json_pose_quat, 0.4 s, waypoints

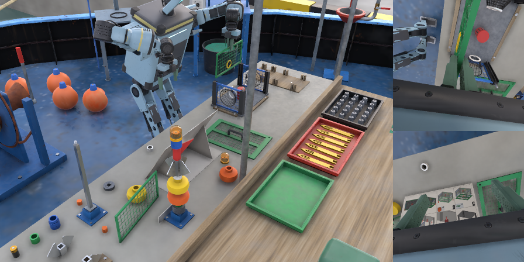R 339 -333 349, 0 0 -100, 0 100 0, 110. L 353 263 350, 0 -3 -100, 100 0 0, 7. Base. Camera 1522 -1696 1300, -48 66 -58, 81 59 0
{"right": {"position": [0.339, -0.333, 0.349], "rotation": [0.000, 0.000, 1.000, 0.000], "gripper": 0.110}, "left": {"position": [0.353, 0.263, 0.350], "rotation": [0.007, 0.706, 0.708, -0.011], "gripper": 0.007}, "base": [0.000, 0.000, 0.000]}

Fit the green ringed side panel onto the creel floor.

{"left": {"position": [0.352, 0.259, 0.228], "rotation": [-0.002, 0.707, 0.707, -0.005], "gripper": 0.000}}
